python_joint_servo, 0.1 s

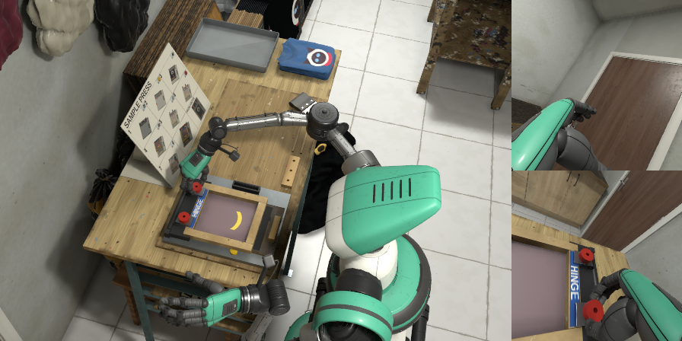R joints 105 51 -95 79 113 -59 -36, 606 -209 87, 1 -2 -100, 53 85 -1, 27, tips 14 25 124, 24 67 125, 5 68 125, -10 40 61, -21 39 55. L joints 57 14 8 144 -11 -93 66, 450 325 457, 99 -12 -9, -15 -89 -44, 96, tips 15 12 123, 21 -106 124, 4 -106 125, -13 -107 122, -28 -104 102. Torso joints 221. Base. Camera 166 878 1640, 14 -61 -78, -96 -26 4
right.servo_j([1.833, 0.893, -1.659, 1.385, 1.980, -1.033, -0.627])
right.gripper.move(0.027)
right.move_thumb(0.014, 0.025, 0.124)
right.move_index(0.024, 0.067, 0.125)
right.move_middle(0.005, 0.068, 0.125)
right.move_ring(-0.010, 0.040, 0.061)
right.move_little(-0.021, 0.039, 0.055)
left.servo_j([0.992, 0.241, 0.137, 2.516, -0.196, -1.622, 1.160])
left.gripper.move(0.096)
left.move_thumb(0.015, 0.012, 0.123)
left.move_index(0.021, -0.106, 0.124)
left.move_middle(0.004, -0.106, 0.125)
left.move_ring(-0.013, -0.107, 0.122)
left.move_little(-0.028, -0.104, 0.102)
torso.move(0.221)
base.move(0.000, 0.000, 0.000)

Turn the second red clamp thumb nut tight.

right.servo_j([1.955, 0.954, -1.810, 1.591, 1.679, -0.872, 0.013])
right.gripper.move(0.012)
right.move_thumb(0.018, 0.052, 0.115)
right.move_index(0.022, 0.054, 0.122)
right.move_middle(0.005, 0.053, 0.120)
right.move_ring(-0.010, 0.040, 0.058)
right.move_little(-0.020, 0.039, 0.054)
left.servo_j([0.992, 0.241, 0.137, 2.516, -0.196, -1.624, 1.159])
